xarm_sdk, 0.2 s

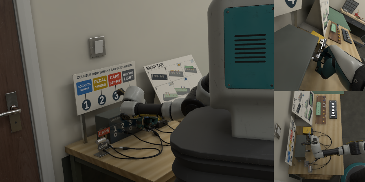R 481 -538 24, 23 -11 -97, -41 -91 1, 0, tips 18 37 106, 19 54 108, 6 44 64, -10 42 57, -22 41 51. Base. Camera -61 731 540, 39 -89 -24, -92 -39 -7
arm.set_servo_cartesian([481.5, -538.2, 24.3, 179.6, -15.0, -24.0])
arm.set_gripper_position(0)
arm.move_thumb(17.8, 37.0, 106.4)
arm.move_index(19.0, 54.1, 108.1)
arm.move_middle(6.3, 44.5, 64.2)
arm.move_ring(-9.9, 42.4, 56.9)
arm.move_little(-21.7, 41.1, 51.4)
base.move(0.0, 0.0, 0.0)

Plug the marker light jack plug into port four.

arm.set_servo_cartesian([478.7, -537.1, 26.3, 179.5, -14.9, -24.0])
arm.set_gripper_position(37)
arm.move_thumb(17.8, 32.0, 106.4)
arm.move_index(18.0, 62.1, 108.1)
arm.move_middle(6.3, 43.5, 73.2)
arm.move_ring(-9.9, 40.4, 64.9)
arm.move_little(-20.7, 39.1, 58.4)
base.move(0.2, 0.0, 0.0)
